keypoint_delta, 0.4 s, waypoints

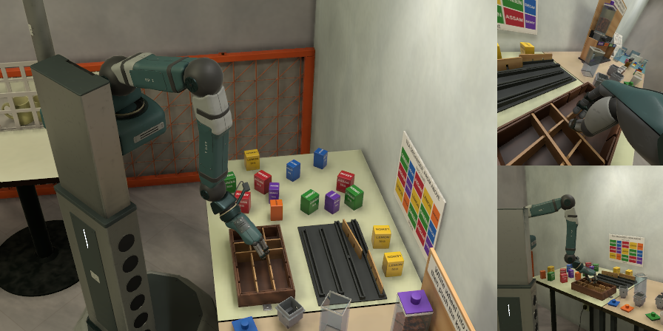R 18 1291 1296, 36 93 13, 46 -5 -89, 12, tips 16 34 124, 21 61 126, 4 62 125. Base. Camera 1356, -1 60 80, 100 2 0

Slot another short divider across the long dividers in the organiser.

R523470507485505498495502494t499497501i500500500m500500500
